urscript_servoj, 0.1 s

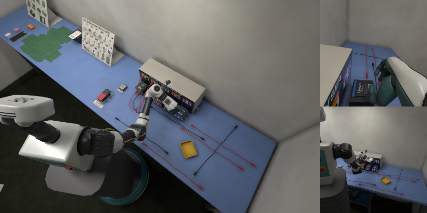R joints 26 14 69 -48 -108 126, 431 -507 135, 12 -53 -84, -72 -63 29, 14, tips 17 27 106, 17 67 107, 7 44 74, -10 40 66, -21 39 59. Torso joints 442. Base. Camera -163 -491 1207, 48 10 -87, 16 -99 -3
servoj([0.4534, 0.2468, 1.2087, -0.8350, -1.8907, 2.1942])
rq_move(218)
set_thumb([0.017, 0.027, 0.106])
set_index([0.017, 0.067, 0.107])
set_middle([0.007, 0.044, 0.074])
set_ring([-0.010, 0.040, 0.066])
set_little([-0.021, 0.039, 0.059])
set_torso([0.442])
set_base([0.000, 0.000, 0.0000])

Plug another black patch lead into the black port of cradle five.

servoj([0.4526, 0.2460, 1.2104, -0.8361, -1.8916, 2.1936])
set_thumb([0.017, 0.026, 0.106])
set_base([-0.006, -0.017, 0.0160])
